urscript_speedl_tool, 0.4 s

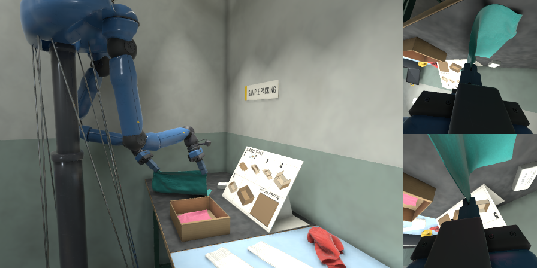R 13 318 1228, 39 91 -11, 28 0 96, 2. L -249 322 1303, 72 67 -21, 28 0 96, 3. Base. Camera 462, 0 10 100, 100 1 0

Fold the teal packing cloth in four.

speedl(in_tool([-0.003, -0.001, 0.002, 0.00, 0.00, 0.00]), a=5) # right
rq_move(247) # right
speedl(in_tool([0.000, 0.000, 0.000, 0.00, 0.00, 0.00]), a=5) # left
rq_move(246) # left
set_base([0.000, 0.000, 0.000])
